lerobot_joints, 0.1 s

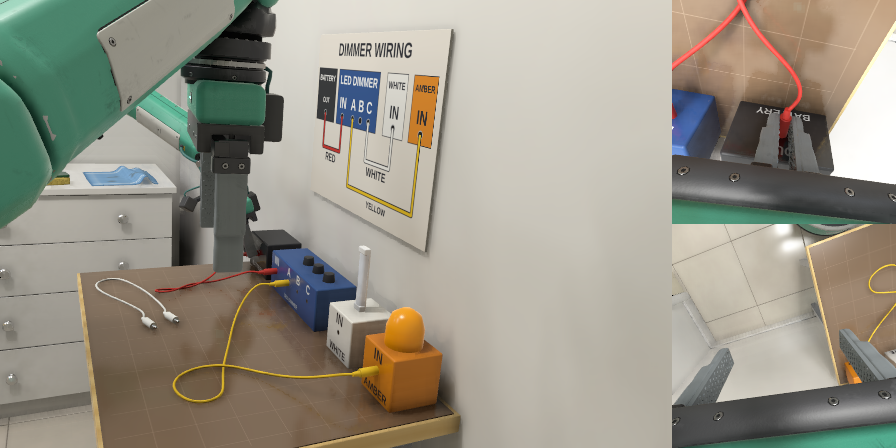R joints 60 63 -41 125 -89 115 -124, 450 -335 288, 0 0 -100, 0 100 0, 110. L joints 80 62 -105 107 -121 59 -115, 593 359 50, 34 4 -94, -14 99 -1, 10. Torso joints 665. Base. Camera 396 -806 424, 30 92 -25, 95 -29 8
{"right_j1.pos": 59.9, "right_j2.pos": 63.5, "right_j3.pos": -40.7, "right_j4.pos": 124.9, "right_j5.pos": -88.6, "right_j6.pos": 115.1, "right_j7.pos": -124.0, "right_grip.pos": 100, "left_j1.pos": 80.1, "left_j2.pos": 61.6, "left_j3.pos": -104.5, "left_j4.pos": 106.7, "left_j5.pos": -121.0, "left_j6.pos": 58.8, "left_j7.pos": -115.3, "left_grip.pos": 9, "t1.pos": 664.8, "forward.pos": 0.0, "left.pos": 0.0, "turn_left.pos": 0.0}

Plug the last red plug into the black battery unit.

{"right_j1.pos": 59.8, "right_j2.pos": 63.5, "right_j3.pos": -40.7, "right_j4.pos": 125.0, "right_j5.pos": -88.5, "right_j6.pos": 115.1, "right_j7.pos": -124.0, "right_grip.pos": 100, "left_j1.pos": 80.1, "left_j2.pos": 61.7, "left_j3.pos": -104.6, "left_j4.pos": 106.9, "left_j5.pos": -121.0, "left_j6.pos": 58.8, "left_j7.pos": -115.6, "left_grip.pos": 24, "t1.pos": 664.8, "forward.pos": 0.0, "left.pos": 0.0, "turn_left.pos": 0.0}
